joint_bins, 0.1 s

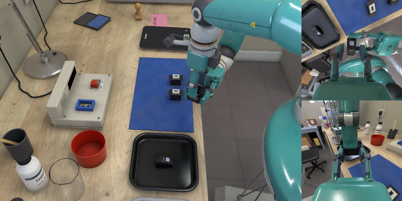R joints 14 38 130 93 70 6, 459 -43 126, 34 94 0, 94 -34 0, 38. L joints -37 38 83 -16 72 23, 460 -40 167, -1 0 -100, -35 -94 1, 46. Torso joints 523. Camera 464 572 721, 14 -68 -72, -98 -21 0

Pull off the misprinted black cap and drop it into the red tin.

128 128 128 128 128 128 76 128 128 128 128 128 128 121 128
